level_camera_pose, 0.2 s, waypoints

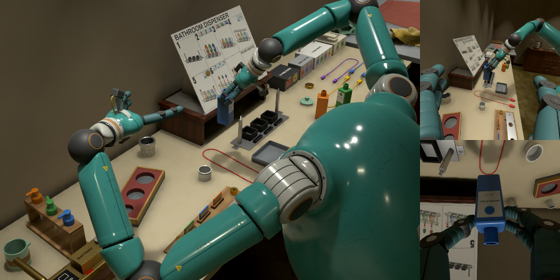R 62 724 1372, -49 82 28, -50 0 -87, 37, tips 0 -27 145, 12 27 146, -12 27 146. L -138 547 1002, 46 7 88, 89 -5 -46, 126, tips 0 75 145, 12 -74 147, -12 -74 147. Base. Camera 969, 0 54 84, 100 0 0
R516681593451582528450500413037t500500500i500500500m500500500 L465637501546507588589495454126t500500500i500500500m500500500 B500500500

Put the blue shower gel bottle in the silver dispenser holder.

R516681593451582529450500413022t500515496i500488497m500488497 L465637500546507588589495454126 B501490457
